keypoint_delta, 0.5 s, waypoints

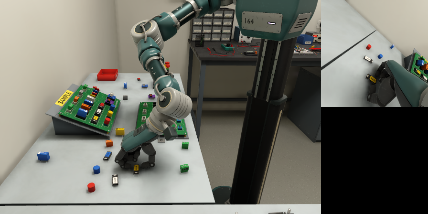R -64 458 543, 1 100 1, -100 1 -6, 15, tips 17 26 106, 17 68 108, 6 44 74, -10 40 66, -21 39 60. Base. Camera 456, 0 44 90, 100 -1 0

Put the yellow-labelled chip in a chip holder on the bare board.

R500501500505500500496500500t500500500i500500500m500500501r500500501l500500501 B500500500
